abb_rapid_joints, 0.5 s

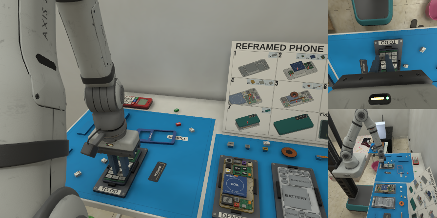R joints -16 31 139 0 11 -166, 387 94 49, 0 0 -100, -4 100 0, 16. Torso joints 537. Camera 0 -168 518, 80 27 -54, 29 -96 -6
MoveAbsJ [-16.1,30.7,138.9,-0.1,10.6,-165.9], vmax, fine, tool0;
g_MoveTo 16.0;
Set_torso [536.6];

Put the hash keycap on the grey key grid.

MoveAbsJ [-16.2,31.6,138.8,0.1,9.8,-165.8], vmax, fine, tool0;
g_MoveTo 12.6;
